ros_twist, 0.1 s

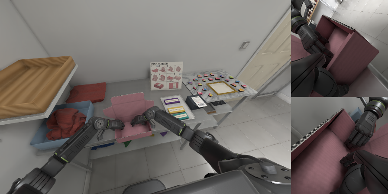R 500 -46 852, 15 -2 -99, 14 99 0, 81, tips 11 -6 105, 17 88 104, 2 88 104, -11 86 102, -24 84 88. L 497 106 860, 26 7 -96, -3 100 6, 24, tips 14 -24 103, 18 -60 105, 4 -60 104, -11 -58 102, -23 -58 92. Base. Camera 126 -17 1522, 69 -15 -70, -21 -98 0

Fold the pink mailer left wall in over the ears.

right_twist: {linear: {x: 0.000, y: 0.000, z: 0.000}, angular: {x: 0.00, y: 0.00, z: 0.00}}
right_gripper: {position: 0.066}
right_thumb: {thumb_x: 0.000, thumb_y: 0.000, thumb_z: 0.000}
right_index: {index_x: 0.000, index_y: 0.000, index_z: 0.000}
right_middle: {middle_x: 0.000, middle_y: 0.000, middle_z: 0.000}
right_ring: {ring_x: 0.000, ring_y: 0.000, ring_z: 0.000}
right_little: {little_x: 0.000, little_y: 0.000, little_z: 0.000}
left_twist: {linear: {x: -0.009, y: -0.002, z: 0.010}, angular: {x: -0.21, y: -0.06, z: 0.02}}
left_gripper: {position: 0.008}
left_thumb: {thumb_x: 0.000, thumb_y: 0.000, thumb_z: 0.000}
left_index: {index_x: 0.000, index_y: 0.000, index_z: 0.000}
left_middle: {middle_x: 0.000, middle_y: 0.000, middle_z: 0.000}
left_ring: {ring_x: 0.000, ring_y: 0.000, ring_z: 0.000}
left_little: {little_x: 0.000, little_y: 0.000, little_z: 0.000}
cmd_vel: {linear: {x: 0.000, y: 0.000}, angular: {z: 0.00}}
